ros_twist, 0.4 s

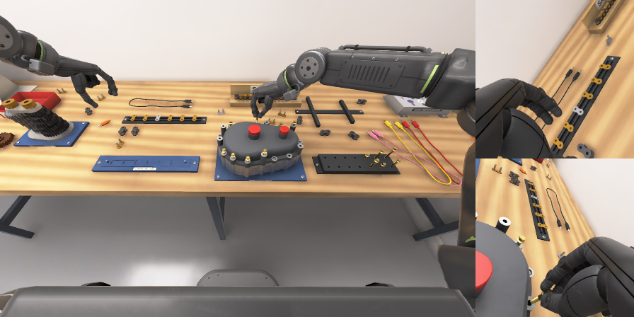R 570 -63 995, -5 13 -99, 60 80 7, 0, tips 12 33 104, 19 46 105, 4 45 105, -8 36 47, -18 35 43. L 543 362 1071, 0 -1 -100, -92 39 0, 46, tips 13 -10 104, 20 -69 105, 5 -68 105, -8 -34 55, -18 -33 50. Base. Head 0 53. Camera 128 1 1349, 60 0 -80, 0 -100 0

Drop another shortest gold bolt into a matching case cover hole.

right_twist: {linear: {x: -0.004, y: 0.002, z: -0.021}, angular: {x: -0.02, y: -0.13, z: 0.00}}
right_gripper: {position: 0.000}
right_thumb: {thumb_x: 0.000, thumb_y: 0.000, thumb_z: 0.000}
right_index: {index_x: 0.000, index_y: 0.000, index_z: 0.000}
right_middle: {middle_x: 0.000, middle_y: 0.000, middle_z: 0.000}
right_ring: {ring_x: 0.000, ring_y: 0.000, ring_z: 0.000}
right_little: {little_x: 0.000, little_y: 0.000, little_z: 0.000}
left_twist: {linear: {x: -0.001, y: 0.000, z: 0.000}, angular: {x: 0.00, y: 0.00, z: 0.00}}
left_gripper: {position: 0.046}
left_thumb: {thumb_x: 0.000, thumb_y: 0.000, thumb_z: 0.000}
left_index: {index_x: 0.000, index_y: 0.000, index_z: 0.000}
left_middle: {middle_x: 0.000, middle_y: 0.000, middle_z: 0.000}
left_ring: {ring_x: 0.000, ring_y: 0.000, ring_z: 0.000}
left_little: {little_x: 0.000, little_y: 0.000, little_z: 0.000}
cmd_vel: {linear: {x: 0.000, y: 0.000}, angular: {z: 0.000}}
head: {pan: 0.00, tilt: 0.00}
